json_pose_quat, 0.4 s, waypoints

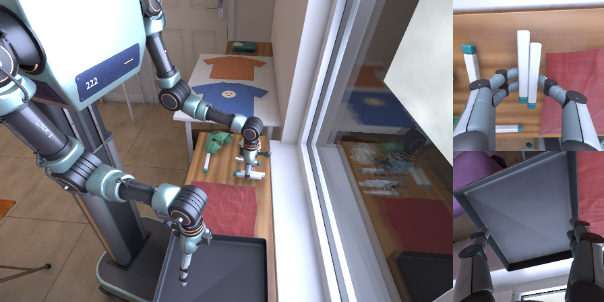R 411 -180 142, 0 0 -100, 0 100 0, 126, tips 0 -75 146, 12 74 147, -12 74 147. L 435 274 47, 0 0 -100, 18 -98 0, 28, tips 0 22 145, 12 -23 147, -12 -22 147. Base. Camera 609 -479 846, -26 71 -66, 94 35 1
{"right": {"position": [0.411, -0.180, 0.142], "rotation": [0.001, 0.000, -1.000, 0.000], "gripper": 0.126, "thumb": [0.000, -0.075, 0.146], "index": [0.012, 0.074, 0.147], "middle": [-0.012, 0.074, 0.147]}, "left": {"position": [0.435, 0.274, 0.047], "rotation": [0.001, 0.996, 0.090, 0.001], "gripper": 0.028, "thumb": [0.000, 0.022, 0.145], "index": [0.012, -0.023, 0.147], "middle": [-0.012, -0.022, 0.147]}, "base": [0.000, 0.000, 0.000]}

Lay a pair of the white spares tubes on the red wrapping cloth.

{"left": {"position": [0.426, 0.227, 0.062], "rotation": [0.000, 0.988, -0.152, 0.001], "gripper": 0.013, "thumb": [0.000, 0.013, 0.143], "index": [0.012, -0.015, 0.145], "middle": [-0.012, -0.015, 0.145]}}
